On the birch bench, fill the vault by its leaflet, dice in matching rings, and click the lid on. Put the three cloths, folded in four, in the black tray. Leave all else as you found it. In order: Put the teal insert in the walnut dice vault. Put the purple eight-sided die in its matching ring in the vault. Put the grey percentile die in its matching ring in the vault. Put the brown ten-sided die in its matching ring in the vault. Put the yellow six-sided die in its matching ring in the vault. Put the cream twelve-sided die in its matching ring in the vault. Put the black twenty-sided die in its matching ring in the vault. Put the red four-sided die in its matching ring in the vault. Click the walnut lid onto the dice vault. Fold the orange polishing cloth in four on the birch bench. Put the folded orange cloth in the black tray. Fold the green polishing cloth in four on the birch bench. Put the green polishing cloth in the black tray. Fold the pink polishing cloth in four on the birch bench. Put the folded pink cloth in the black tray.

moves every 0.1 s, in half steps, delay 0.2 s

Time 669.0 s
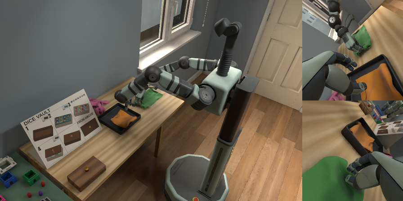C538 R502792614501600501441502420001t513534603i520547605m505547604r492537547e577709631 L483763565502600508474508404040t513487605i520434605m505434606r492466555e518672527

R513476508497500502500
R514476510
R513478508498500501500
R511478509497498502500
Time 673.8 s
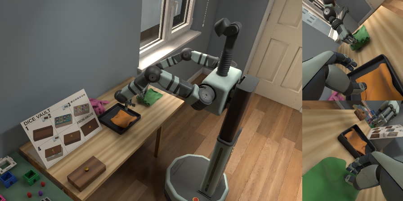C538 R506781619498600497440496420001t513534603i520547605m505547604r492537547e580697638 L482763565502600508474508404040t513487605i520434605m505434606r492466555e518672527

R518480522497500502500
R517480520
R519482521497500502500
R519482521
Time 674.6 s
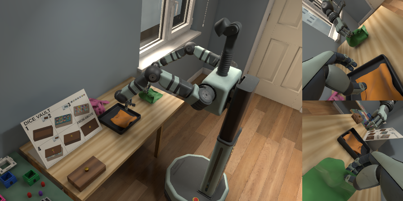C538 R513774628495600494441492420001t513534603i520547605m505547604r492537547e586689645 L483763565502600508474508404040t513487605i520434605m505434606r492466555e517672527

R518488522497500502500
R518496519497500502500
R518502519497500502500
R518508519495500503500
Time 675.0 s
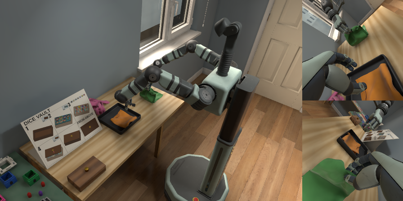C538 R516771632494599491441489420001t513534603i520547605m505547604r492537547e589686649 L483763565502600508474508404040t513487605i520434605m505434606r492466555e517672527

R517514520493502505500
R517520520493502505500
R517520520495500503500
R518520519496500505500
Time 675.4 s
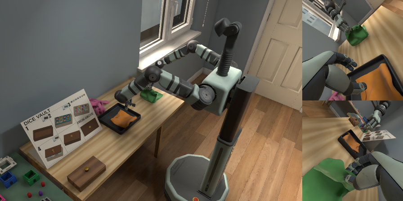C538 R519774636491599488441485421001t513534603i520547605m505547604r492537547e591688652 L483763565502600508474508404040t513487605i520434605m505434606r492466555e517672527

R517518517495500506500
R517518517493502505500
R515518518493502505500
R517520520495500503500
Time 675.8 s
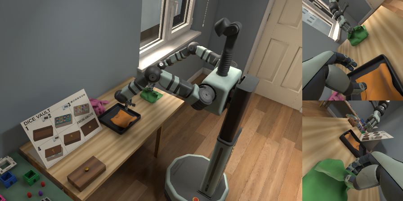C538 R522778640488598484441480422001t513534603i520547605m505547604r492537547e594693656 L483763565502600508474508404040t513487605i520434605m505434606r492466555e517672527

R518520519495500503500
R517520517495500506500
R517520517495502506500
R517518520495502503500
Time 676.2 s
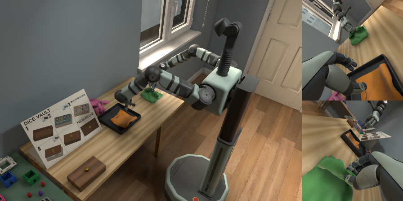C538 R525783644485597480441475423001t513534603i520547605m505547604r492537547e597699659 L483763565502600508474508404040t513487605i520434605m505434606r492466555e517672527

R515518518495500503500
R515514514495500503500
R511510509
hold
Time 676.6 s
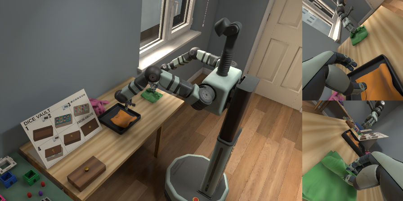C538 R528787648482596477442470424001t513534603i520547605m505547604r492537547e600706662 L483763565502600508474508404040t513487605i520434605m505434606r492466555e517672527

R504500499
hold
hold
R502498499
hold
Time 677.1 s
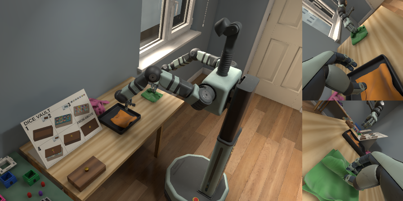C538 R529788649482595476442470424001t513534603i520547605m505547604r492537547e601708662 L483763565502600508474508404040t513487605i520434605m505434606r492466555e517672527

R504500499498500504500
R506500501496500505500
R506502505493500505500
R509504509490500507500
R512506511488500511500
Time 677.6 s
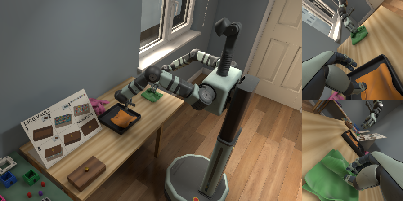C538 R529788649480594474443467425001t513534603i520547605m505547604r492537547e602710663 L483763565502600508474508404040t513487605i520434605m505434606r492466555e517672527

R512506511488500511500
R511506509490500510500
R511506509490500510500
R511506509490500510500
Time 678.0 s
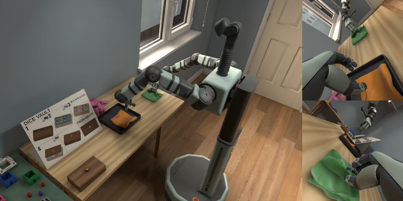C538 R530790651474590466445457428001t513534603i520547605m505547604r492537547e605718664 L483763565502600508474508404040t513487605i520434605m505434606r492466555e517672527

R510504508492500506500
R508502504495500503500m500494497
hold
hold
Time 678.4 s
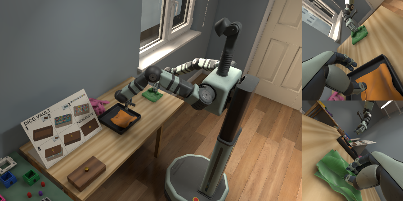C538 R532791653469586460448450431001t513534603i520547605m505547604r492537547e608728662 L483763565502600508474508404040t513487605i520434605m505434606r492466555e517672527

hold
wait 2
R501496494
hold
hold
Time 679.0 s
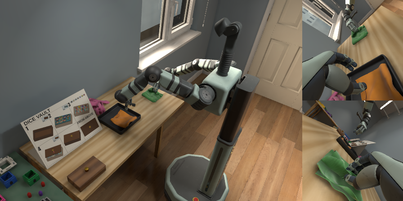C538 R532792653469586460448449431001t513534603i520547605m505547604r492537547e609729662 L483763565502600508474508404040t513487605i520434605m505434606r492466555e517672527

hold
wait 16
R503496498505500497500
R503498498510500493500t501507498i499496499m500498499r500499501
R503498498513500491500t500495501i500505500m500506501r500499504
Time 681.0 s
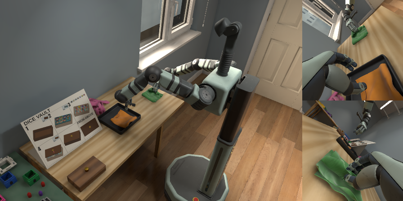C538 R532792653469586460448450431001t513534603i520547605m505547604r492537547e609729662 L483763565502600508474508404040t513487605i520434605m505434606r492466555e517672527

R506500498515500487500t499486502i500512500m500512501r500498507
R506498501517500486500t499484502i500513500m500512501r500498506
R504498499517500486500i500509500r500499504
R504500499515500490500t500495500i500503500r500500502
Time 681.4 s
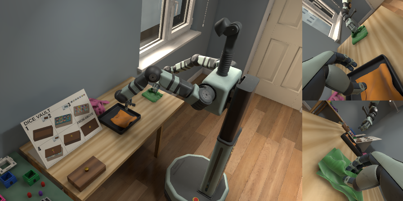C538 R532792654476592469444461427016t513526604i520555605m505555605r492535552e606721663 L483763565502600508474508404040t513487605i520434605m505434606r492466555e517672527

R504498499510500493500
R504498499505500497500r500500501
hold
hold
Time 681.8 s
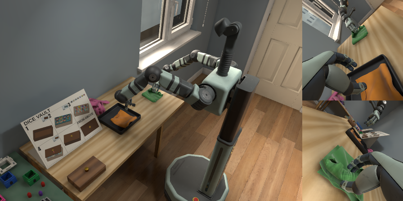C538 R533792654483596478442472424029t512518605i520560605m505560605r492534555e603712663 L483763565502600508474508404040t513487605i520434605m505434606r492466555e517672527

hold
R504498502502500499500
R505500504503500498500
R507500507505500497500
R511500509507500495500
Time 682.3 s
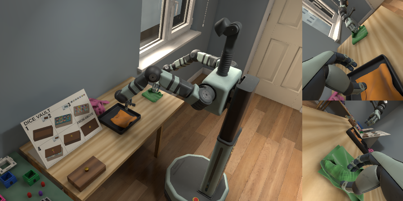C538 R533792655483596478442473423029t512518604i520560605m505560605r492534556e602711663 L483763565502600508474508404040t513487605i520434605m505434606r492466555e517672527

R511500509507500495500
R511500509507500495500
R511500509507500495500
R510500510507500495500
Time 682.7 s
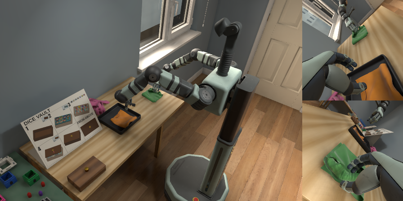C538 R534792657486597483441478422029t512518604i520560605m505560605r492534556e602709663 L483763565502600508474508404040t513487605i520434605m505434606r492466555e517672527

R511500512504500495500
R515498514503500498500
R516498516503500498500
R514498517
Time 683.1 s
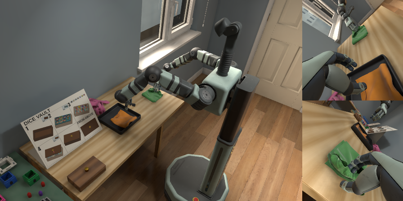C538 R536793660490599487440483422029t512518604i520560605m505560605r492534556e602707663 L483763565502600508474508404040t513487605i520434605m505434606r492466555e517672527

R517500517502500499500
R516500516502500499500
R514498512502500499500
R509498509502500499500
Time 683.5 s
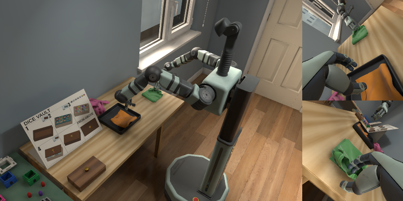C538 R539793663491599488440485421029t512518604i520560605m505560605r492534556e603707664 L483763565502600508474508404040t513487605i520434605m505434606r492466555e517672527

R505498504
hold
R503498498
hold
